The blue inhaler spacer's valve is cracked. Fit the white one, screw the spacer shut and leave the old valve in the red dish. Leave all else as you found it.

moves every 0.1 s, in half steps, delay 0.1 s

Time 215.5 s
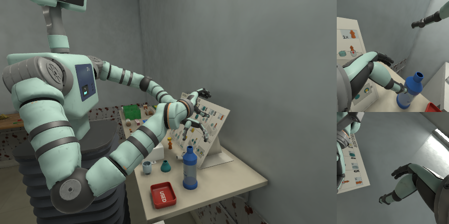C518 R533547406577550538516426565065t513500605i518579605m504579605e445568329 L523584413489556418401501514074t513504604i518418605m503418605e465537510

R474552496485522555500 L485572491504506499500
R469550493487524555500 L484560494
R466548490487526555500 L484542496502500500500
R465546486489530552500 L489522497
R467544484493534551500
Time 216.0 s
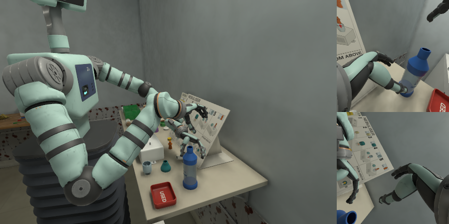C518 R526562403551584518558451565065t513500605i518579605m504579605e444575340 L520600411485557419402500518074t513504604i518418605m503418605e464545503

R471538483494538549500 L498498500
R475532482494542543500
R481524484497542536500
R486520485497542530500
R491514488498538523500
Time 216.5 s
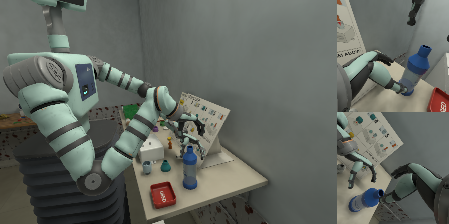C518 R518573398515599503591485538065t513500605i518579605m504579605e446577350 L520602410486557419402500518074t513504604i518418605m503418605e463546502

R494508491498532517500
R495504495499522511500
R495502497500510506500e504498507
hold
R498498499500502500500
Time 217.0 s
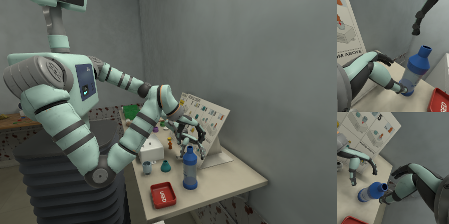C518 R516576396500600500599500514065t513500605i518579605m504579605e447578358 L520602411486557419402500518074t513504604i518418605m503418605e463546503

hold
hold
R499496502
hold
L496496501
L494494501
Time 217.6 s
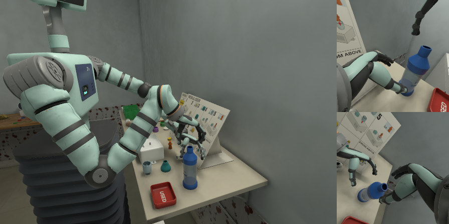C518 R516576396500600500599500513065t513500605i518579605m504579605e447578358 L520602411486557419402500518074t513504604i518418605m503418605e463545502

hold
hold
hold
R498500500500504500500t500502500i500499500m500499500 L496502493t500498500i500502500
R498502500500508500500t500507501i500495501m500497500 L493510481t500491501i500507501m500503500
R496506501500514500500t500503500i500498500m500499500e500498492 L490520468t500498500i500502500m500502500
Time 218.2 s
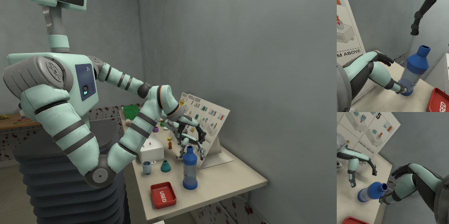C518 R516577396500600500599500511064t513501605i518578605m504578605e447578358 L520602409486557419402500518072t513503604i518419605m503418605e463546502

R496510499500520500500t500499500i500500499e502496485 L488526460t500493501i500505501m500503500
R498512499500522500500i500502499e500500498 L487526458t500484500i500511500m500506500
R498514499500524500500e496504509 L488526462t500496500i500505500m500505500
R497514503500524500500e500502506 L493518471i500503499m500505500
R497512503500524500500e504498501 L493512481i500504500m500505500
